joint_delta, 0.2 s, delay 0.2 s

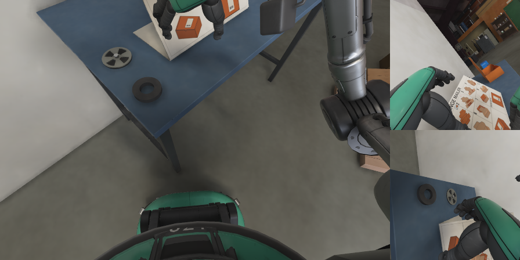R joints 68 27 -33 124 62 -95 -23, 487 -32 157, 42 -6 -91, 14 99 0, 84, tips 15 -2 125, 21 96 125, 4 96 125, -12 97 122, -27 96 106. L joints 73 35 -20 126 56 -73 22, 535 68 334, 53 -41 -75, -59 45 -67, 96, tips 15 12 123, 21 -106 124, 4 -106 126, -13 -107 122, -27 -103 103. Torso joints 143. Base. Head -5 50. Camera 183 -7 355, 42 -6 -91, -8 -100 2

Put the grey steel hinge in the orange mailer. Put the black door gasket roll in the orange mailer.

R500500500499500500499500t500500500i500500500m500500500r500500500l500500500 L500500499499500500500500t500500500i500501500m500500500r500500500l500498500 B491541483 E501500
